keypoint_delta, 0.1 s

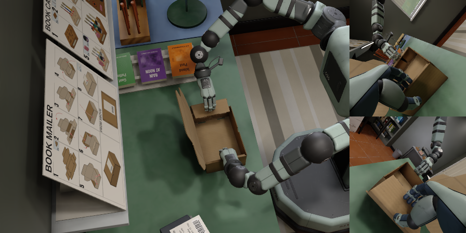R 35 1570 1098, 3 98 -18, 20 -19 -96, 34, tips 13 15 104, 18 62 105, 4 62 105, -11 63 102. L 93 1573 840, -7 97 22, 20 22 -95, 31, tips 12 -16 105, 18 -61 105, 3 -60 102, -11 -63 102. Base. Camera 1653, -6 83 55, 100 7 0

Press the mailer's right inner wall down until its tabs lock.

R500511500502501514506498492t499494501i501508501m499509501r500506500 L498513501509502489506502500t500500500i500496501m500493506r500501500 B500500500
